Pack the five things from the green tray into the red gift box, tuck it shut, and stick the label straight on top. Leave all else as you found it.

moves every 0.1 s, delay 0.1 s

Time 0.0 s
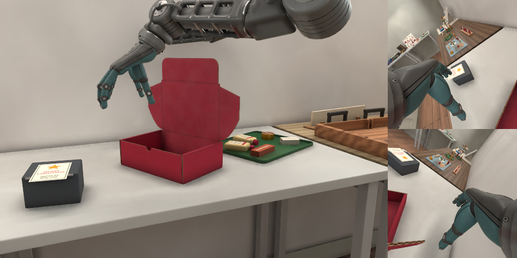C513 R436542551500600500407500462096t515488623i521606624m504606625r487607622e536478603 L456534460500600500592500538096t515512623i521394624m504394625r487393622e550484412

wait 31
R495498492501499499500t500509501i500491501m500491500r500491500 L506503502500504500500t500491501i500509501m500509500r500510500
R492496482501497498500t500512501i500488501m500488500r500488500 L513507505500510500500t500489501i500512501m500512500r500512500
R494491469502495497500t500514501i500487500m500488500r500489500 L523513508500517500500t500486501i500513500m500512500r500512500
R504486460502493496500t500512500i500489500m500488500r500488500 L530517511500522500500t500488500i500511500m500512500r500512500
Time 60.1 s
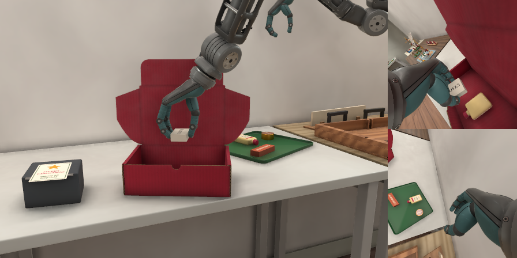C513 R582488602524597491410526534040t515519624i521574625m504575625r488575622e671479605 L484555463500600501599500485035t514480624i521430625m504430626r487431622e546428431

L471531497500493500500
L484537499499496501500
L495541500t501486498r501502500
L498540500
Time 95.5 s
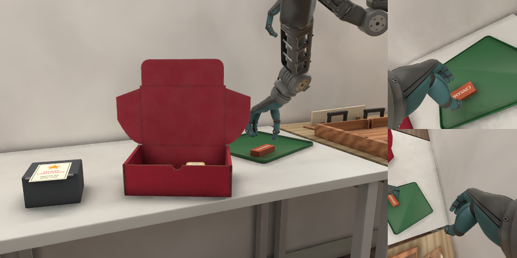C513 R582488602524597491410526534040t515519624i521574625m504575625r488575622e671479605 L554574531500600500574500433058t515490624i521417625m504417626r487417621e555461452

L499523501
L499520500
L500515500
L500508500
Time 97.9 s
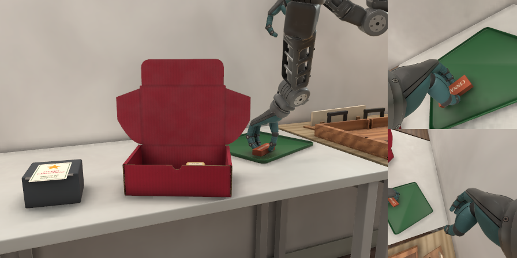C513 R582488602524597491410526534040t515519624i521574625m504575625r488575622e671479605 L554583531500600500574500433029t516478624i521434625m504434625r487435622e560466457

L500474499e487486488
L500477499
L499483501
L500491501
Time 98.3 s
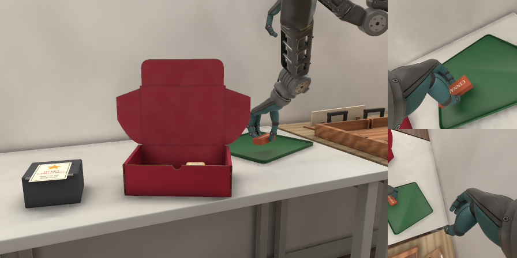C513 R582488602524597491410526534040t515519624i521574625m504575625r488575622e671479605 L554574530500600500574500433029t516478624i521433625m504434625r488435621e555461453

L500497500
hold
L500500500
L500498500
L500491498
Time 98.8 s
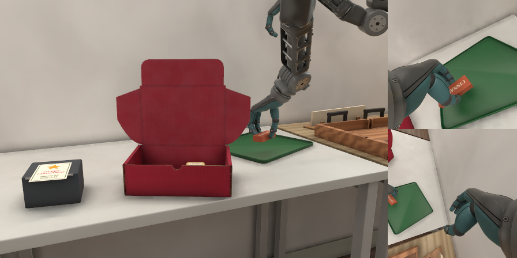C513 R582488602524597491410526534040t515519624i521574625m504575625r488575622e671479605 L554572531500600500574500433029t516478624i521433625m504434625r488435621e555460451

L500484493500499500500
L501483478500496500500t499486497i500508498r500501500
L504487462500494500500
L505492450500493500500
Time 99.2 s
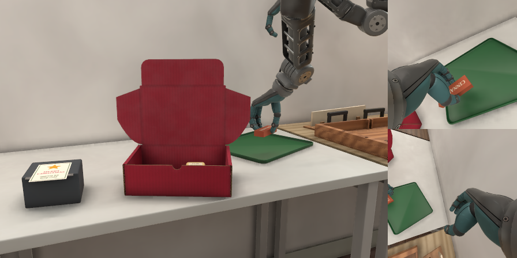C513 R582488602524597491410526534040t515519624i521574625m504575625r488575622e671479605 L554566525500600500576500436029t515478624i521433625m504434625r488435622e553456447

L505495447500492500500e499477477
L505497446500491500500
L505497445500492500500
L504497444500492500500
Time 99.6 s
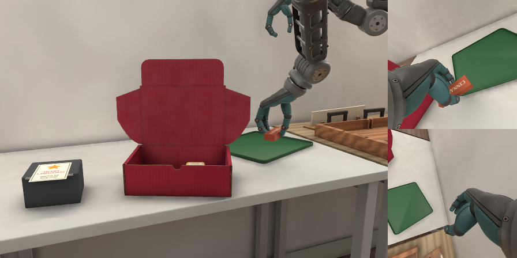C513 R582488602524597490410526534040t515519624i521574625m504575625r488575622e671478605 L556564503500600500583500445029t515478624i521433625m504434625r488435622e554447437

L500497445500491500500
L493497446500490500500
L484496449500489500500
L472496455500488500500
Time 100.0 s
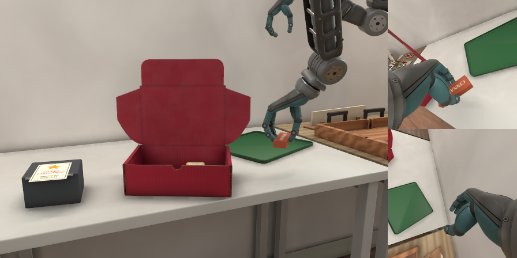C513 R582488602524597490410526534040t515519624i521574625m504575625r488575622e671478605 L556563480500600500590500456029t515478624i521434625m504434625r488435622e554438431

L462496463500488500500
L453496474500489500500
L449496483499490500500
L446497492499491500500
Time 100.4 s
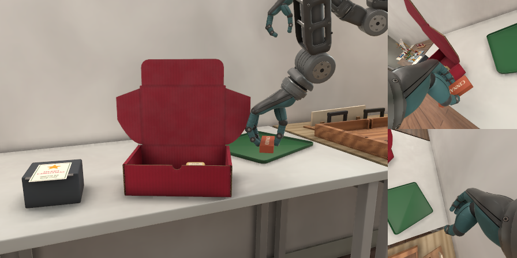C513 R582488602524597490410526534040t515519624i521574625m504575625r488575622e671478605 L539561467500600501596500471029t515478624i521434625m504434625r488435622e550430429

L445497497500491500500
L444496498500491500500e487494507
L444496499500492500500
L444497499499492500500
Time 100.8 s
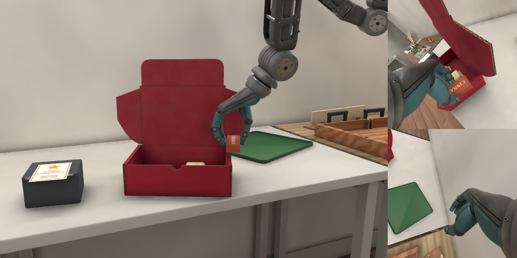C513 R582488602524597491410526534040t515519624i521574625m504575625r488575622e671478605 L517560464500600500599500484029t515478624i521434625m504434625r488435622e545427431

L448500499499492500500
L460511500500494500500
L474523500500496500500
L489529501
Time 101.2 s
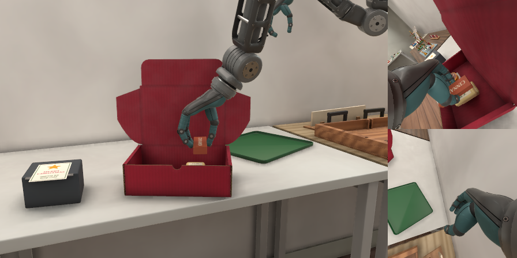C513 R582488602524597491410526534040t515519624i521574625m504575625r488575622e671479605 L497562464501600500600499493029t515478624i521434625m504434626r488435622e542429434

L496526501
L500520500500500501500
L500515499t500490498i500506499m500503499r500502499
L501509500t500497500i500502500m500501500r500501500
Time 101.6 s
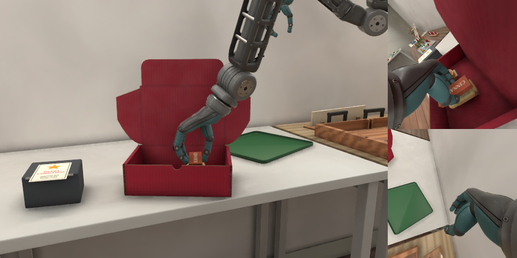C513 R582488602524597491410526534040t515519624i521574625m504575625r488575622e671479605 L496572464500600500600500494029t515478624i521434625m504434626r488435622e546441438

L500503500t500501500i500499500m500499500r500499500
Lt500503500i500496500m500496500r500496500
Lt500504500i500495500m500494500r500494500
Lt500505500i500492500m500492500r500491500
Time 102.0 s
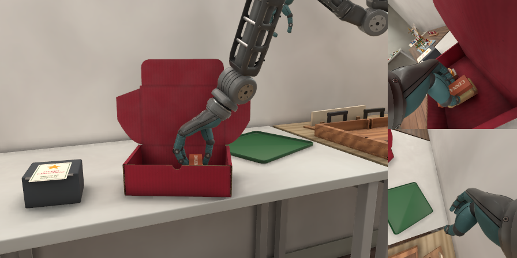C513 R582488602524597491410526534040t515519624i521574625m504575625r488575622e671479605 L496574464500600500600500494035t515481624i521431626m504431626r488433622e547443439

Lt500501500i500495500r500493500
Lt500499500
hold
hold
L500492500
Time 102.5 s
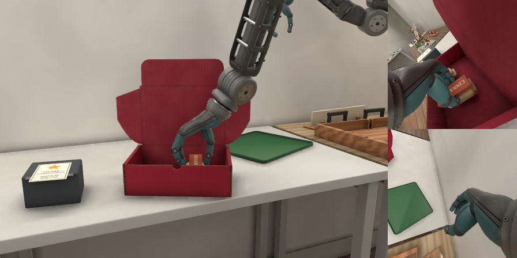C513 R582488602524597491410526534040t515519624i521574625m504575625r488575622e671479605 L496573464500600500600500494043t515482625i521425626m504425626r488424622e547443439

L500483500
L500473499
L503469500t500494500i500506500m500506500r500505500
L516468502501501500500
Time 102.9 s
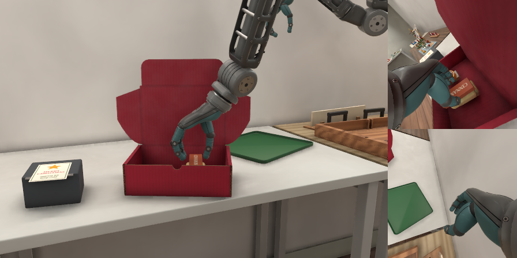C513 R582488602524597491410526534040t515519624i521574625m504575625r488575622e671479605 L496567464500600500600500494042t515482625i521425626m504425626r488424622e545437436

L533472504501502500500t500498500i500501500m500501500r500505500
L546478505501503499500t500494499i500503499m500502499r500502500
L552483507501504499500t500498500i500501500m500501500
L554485507501504500500t500499500m500502500
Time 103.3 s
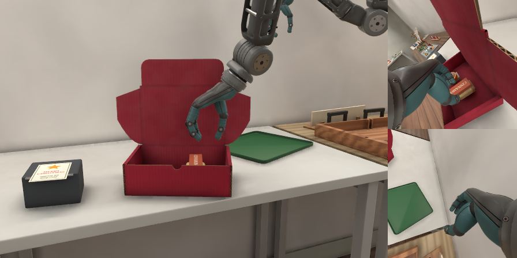C513 R582488602524597490410526534040t515519624i521574625m504575625r488575622e671479605 L507556465500600501600500492033t515477624i521429625m504429625r488430622e542424431

L555486507502504500500
L554486506502504500500
L553486506501504500500
L553486507501504500500
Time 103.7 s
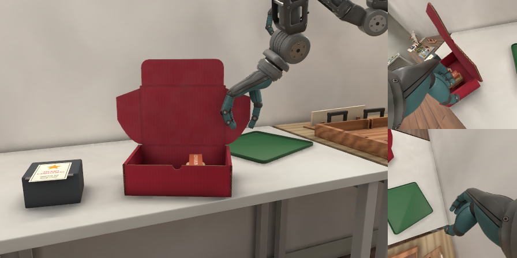C513 R582488602524597490410526534040t515519624i521574625m504575625r488575622e671479605 L529549469500600503599501486030t515475624i521431626m504431625r488430622e543419429

L553486507501504499500e504502498
L553486507501503499500e504504498
L552486507502503500500
L554486506502504500500
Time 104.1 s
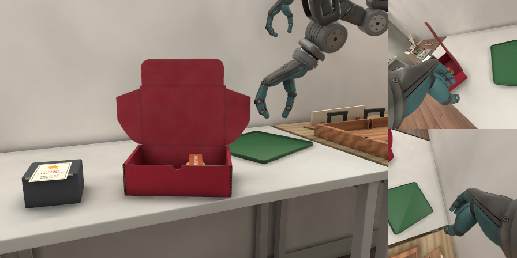C513 R582488602524597491410526534040t515519624i521574625m504575625r488575622e671479605 L551543472500600504598500481030t515475624i521431626m504431625r488430622e544420428

L554486506501504500500
L553486507501504500500
L554486507501504499500
L554485507501504499500
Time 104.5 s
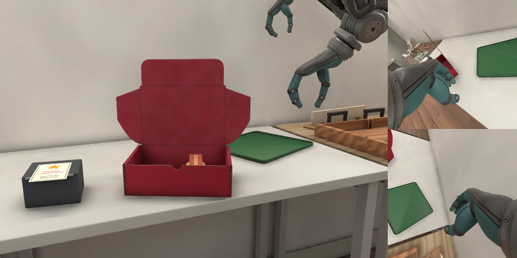C513 R582488602524597491410526534040t515519624i521574625m504575625r488575622e671479605 L573537475500600506597501476030t515475624i521431626m504431625r488430622e550424426

L553485507501503500500
L553486507502503500500
L553486506502504500500
L553486506501504500500
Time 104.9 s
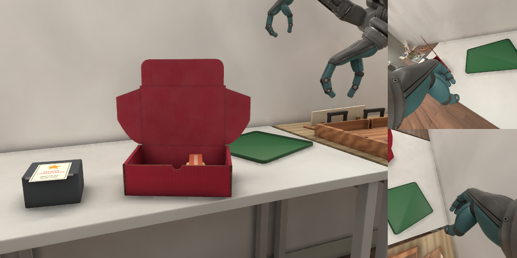C513 R582488602524597491410526534040t515519624i521574625m504575625r488575622e671479605 L595531478501600507596501471030t515475624i521431626m504431625r488430622e560431423

L553486507501504500500
L553486507501504500500e532518500
L553485507501504500500
L551486507501503500500
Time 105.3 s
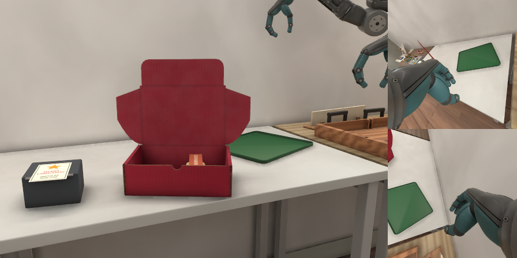C513 R582488602524597491410526534040t515519624i521574625m504575625r488575622e671479605 L617525481501600509594502466030t515475624i521431626m504431625r488430622e573438422

L547487506501503499500
L536490504501503499500
L524494503
L512497501
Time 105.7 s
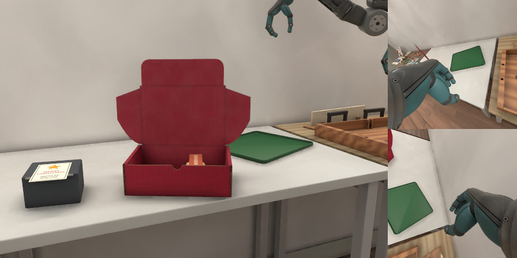C513 R582488602524597491410526534040t515519624i521574625m504575625r488575622e671478605 L636520484502599510592502461030t515476624i521431626m504431625r488430622e586443423

hold
hold
hold
hold
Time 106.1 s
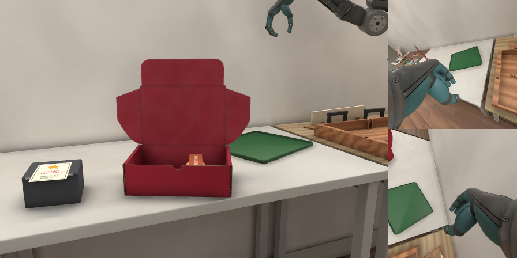C513 R582488602524597491410526534040t515519624i521574625m504575625r488575622e671478605 L639519484502599510592502461030t515475624i521431626m504431625r488430622e589444423

hold
B500500502
B500502506
B502504511
R500500499 L500500499 B504507517
B505509524
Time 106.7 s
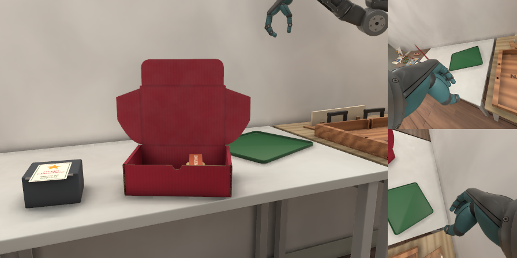C513 R580488600524597491409526533040t515519624i521574625m504575625r488575622e669478605 L639519483502599510593502462030t515476624i521431626m504431625r488430622e589444422

B506512530
B508514536
B510517542
B512519547
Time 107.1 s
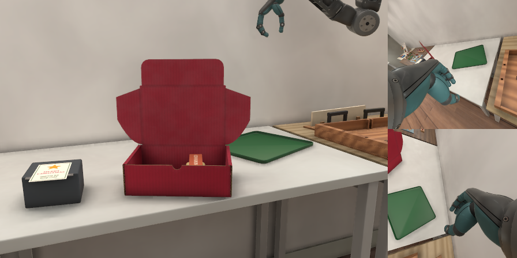C513 R570488593525597493407526526040t515519624i521574625m504575625r488575622e658478605 L638519482501599510595502470030t515475624i521431626m504431625r488430622e594444416

B515521552
B518524557
B521526562
B525528567
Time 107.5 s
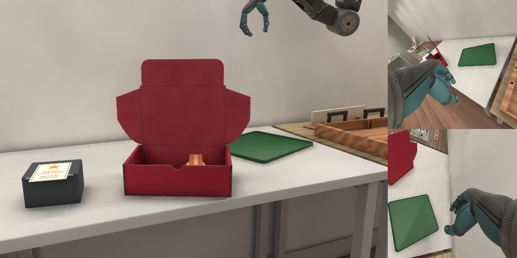C513 R552488580526597497404526512040t515519624i521574625m504575625r488575622e637478604 L635519479500599511599502484030t515475624i521431626m504431625r488430622e601444408

B528529571
B532531574
B537531578
B541531581
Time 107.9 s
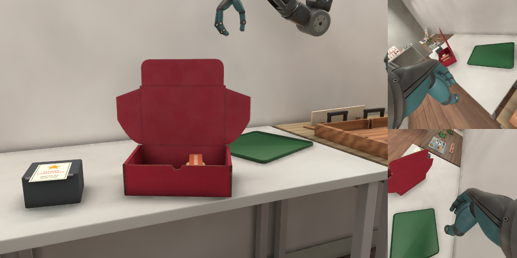C513 R527488558526597502404526492040t515519624i521574625m504575625r488575622e606478599 L629519476497599510600502504030t515476624i521431626m504431625r488430622e610444399

B545530584
B549529585
B552527587
B555524589
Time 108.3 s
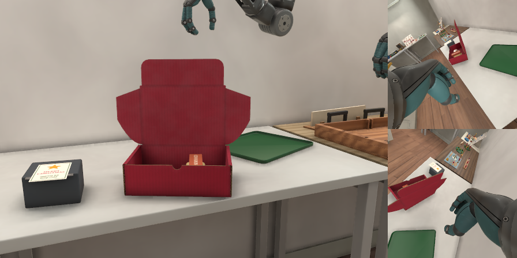C513 R500488529525597508408526470040t515519624i521574625m504575625r488575622e567478588 L618519474495599509596502528030t515476624i521431626m504431625r488430622e618444395

B558521590
B560518591
B562513591
B562509590
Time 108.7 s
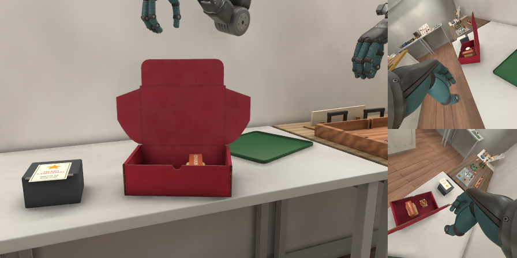C513 R475488496522597514419526447040t515519624i521574625m504575625r488575622e525478570 L603519473493599508586502552030t515475624i521431626m504431625r488430622e623444397

B561506589
B559502588
B557497587
B555494585
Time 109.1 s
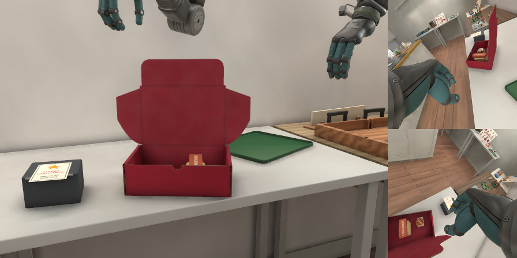C513 R456488464518597519435526428040t515519624i521574625m504575625r488575622e485478548 L586519474491599506570502572030t515475624i521431626m504431625r488430622e624444405

B552491582
B548489579
B544487576
B540485572
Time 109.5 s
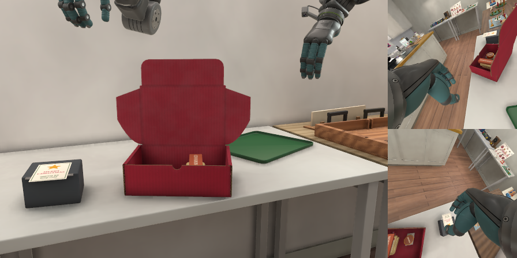C513 R444488437512597523454526415040t515519624i521574625m504575625r488575622e453478525 L568519478490599503551502586030t515475624i521431626m504431625r488430622e622444419

B536485568
B531485564
B527485560
B524486554
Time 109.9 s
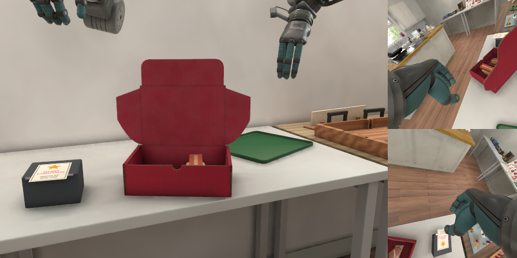C513 R440488416508597525472526408040t515519624i521574625m504575625r488575622e431478505 L554519481490599501533502594030t515475624i521431626m504431625r488430622e618444435

B520487549
B516487544
B514489539
B512491532
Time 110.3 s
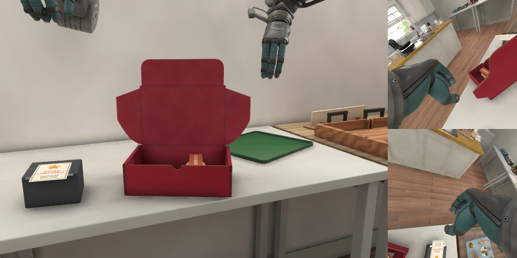C513 R440488404504597526485526405040t515519624i521574625m504575625r488575622e418478490 L543519484490599500519502598030t515475624i521431626m504431625r488430622e613444448

B509493526
B506494520
B504496515
B502498508
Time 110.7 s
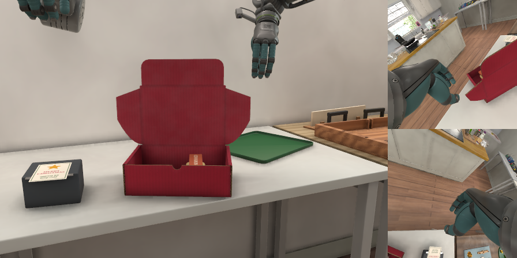C513 R441488397502597526493526404040t515519624i521574625m504575625r488575622e413478482 L538519486490599499511502599030t515475624i521431626m504431625r488430622e610444455

hold
hold
hold
hold
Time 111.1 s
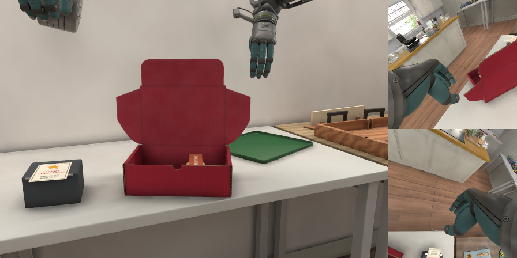C513 R442488397502597526494526404040t515519624i521574625m504575625r488575622e412478480 L537519486490599499509502600030t515476624i521431626m504431625r488430622e610444457

R508501503499500498500t500504500i500496500m500496500r500495500
R519502507499501495500
R533503511498501492500i500496500m500496500e502501511
R542504514497501489500t500503500i500499500m500499500e503501516
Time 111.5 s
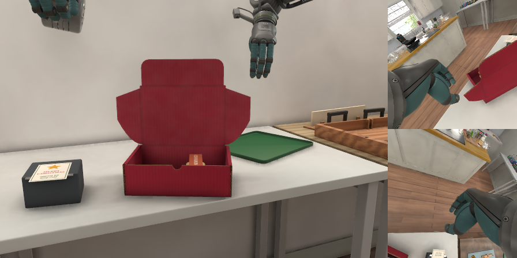C513 R447488398506597525495525403034t515523624i521571625m504571625r488571622e414479482 L537519486490599499509502600030t515475624i521431626m504431625r488430622e610444457

R547506517496501487500t501515497i500493499m500496499e511503523
R552506519496502486500t500504500i500498500m500499500e520504527
R552506519496502486500t501512497i500492498m500495499e519502527
R551505519496502486500t499493502i500503501m500501501e513499526
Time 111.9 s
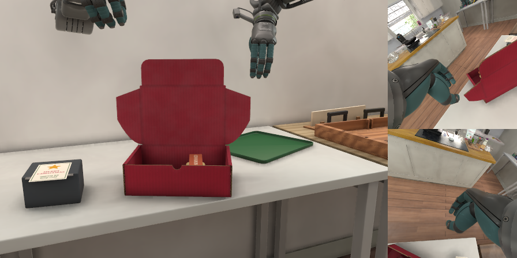C513 R468490405524595520497521402022t516531623i521566625m504568625r488570622e418480490 L537519486490599499509502600030t515475624i521431626m504431625r488430622e610444457

R548507523496502485500e509497532
R542509528496502485500t499491502e505493542
R522511539496502484500e488484558
R501511548495502484500
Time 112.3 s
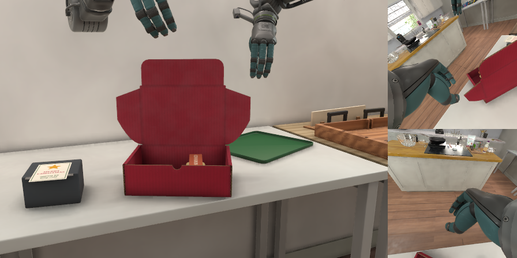C513 R487493416544589514498516401029t515525624i521569625m504569625r488570622e422479504 L537519486490599499509502600030t515475624i521431626m504431625r488430622e610444457

R483512554496502485500
R477512553496502485500
R475511551496501486500
R474511551496501486500
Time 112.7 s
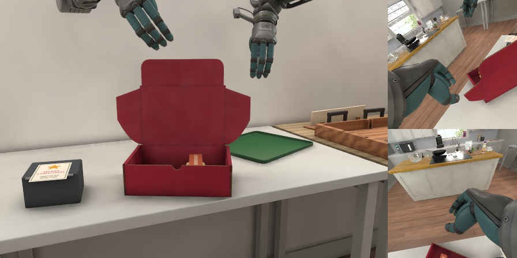C513 R481497437562578507498511401030t515524625i521569625m504569625r488570622e405463531 L537519486490599499509502600030t515475624i521431626m504431625r488430622e610444456

R475511551496502486500
R475512551496502486500
R476511551496502486500
R475511550496502486500
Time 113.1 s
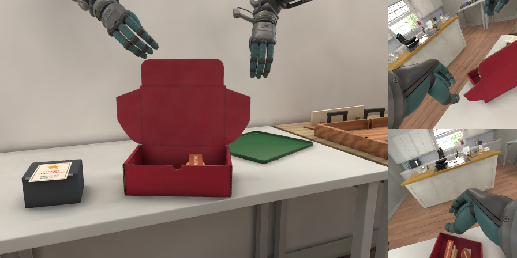C513 R471501458576565502498506400030t515524625i521569625m504569625r488570622e382436542 L537519486489599499509502600030t515475624i521431626m504431625r488430622e610444456

R476511551496502487500
R476511550496501487500e474475481
R477510549496501487500e477486477
R477510544496502488500e484495481
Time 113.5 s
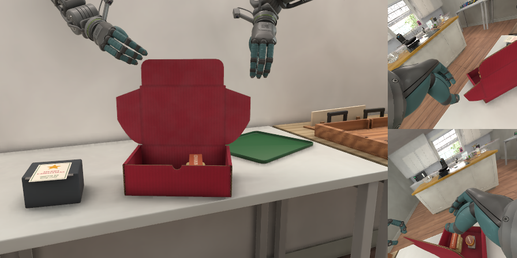C513 R461505479587549498496502400030t515524625i521569625m504569625r488570622e369419538 L537519486490599499509502600030t515476624i521431626m504431625r488430622e610444457

R483508535497502490500e492501489
R490505524498501493500e498503496
R495502511499500496500e500501500
hold
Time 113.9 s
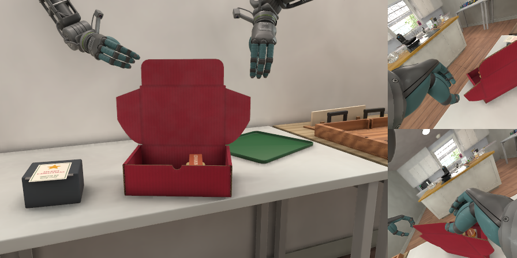C513 R454508491592538494494499400030t515524625i521569625m504569625r488570622e364418532 L537519486490599499509502600030t515475624i521431626m504431625r488430622e610444457

hold
hold
R506503500
R511507500
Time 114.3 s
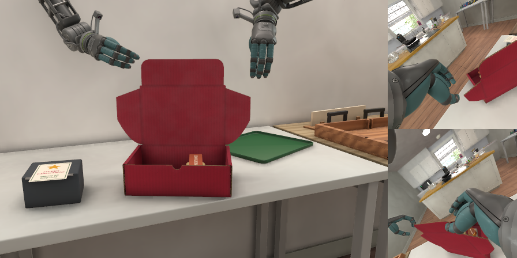C513 R454508492593537494494499400030t515524625i521569625m504569625r488570622e365418533 L537519486490599499509502600030t515475624i521431626m504431625r488430622e610444457

R516510499
R517510499
R512507499e505511501
Re496506492
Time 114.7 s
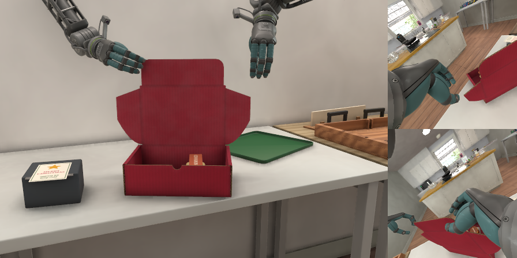C513 R461511492593537494494499400030t515524625i521569625m504569625r488570622e369423536 L537519486490599499509502600030t515475624i521431626m504431625r488430622e610444457

Re492503488
Re492502488
Re492502488
Re493502489
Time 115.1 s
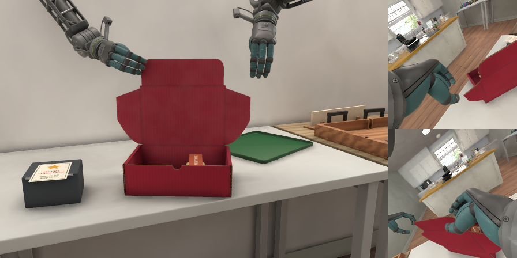C513 R461512492593537494494499400030t515524625i521569625m504569625r488570622e367426532 L537519486490599499509502600030t515475624i521431626m504431625r488430622e610444457

Re494503489
Re494502489
Re494502489
Re495502491
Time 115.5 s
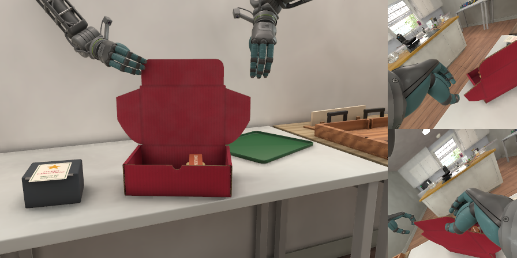C513 R461512492593537494494499400030t515524625i521569625m504569625r488570622e364427527 L537519486490599499509502600030t515475624i521431626m504431625r488430622e610444457

Re495503490
Re495503489
Re495502489
Re496503489
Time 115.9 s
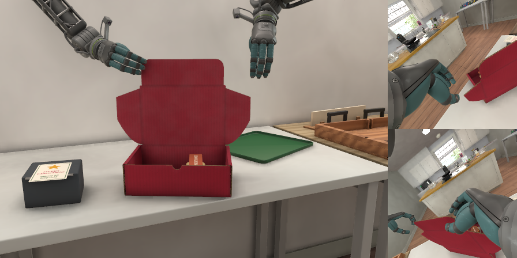C513 R461512492593537494494499400030t515524625i521569625m504569625r488570622e362428523 L537519486490599499509502600030t515475624i521431626m504431625r488430622e610444457

Rt500505500i500496500m500496500r500496500e496503489
R503501500t500506500i500495500m500495500r500495500
R507503500t500506500i500494500m500495500r500495500
R509504500t500505500i500494500m500495500r500495500
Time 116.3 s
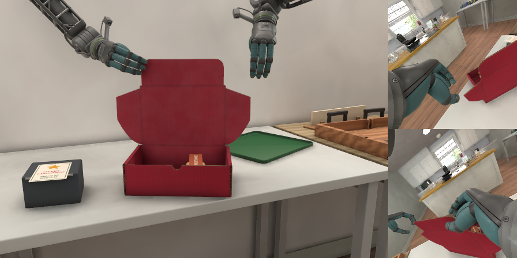C513 R462512492593537494494499400021t515529625i521565626m504565625r488566622e361429519 L537519486490599499509502600030t515475624i521431626m504431625r488430622e610444457

R508503499t500505500i500494500m500495500r500495500
R505502499t500505500i500494500m500495500r500494500
Rt500505500i500494500m500495500r500494500
R501500500t500505500i500494500m500495500r500494500
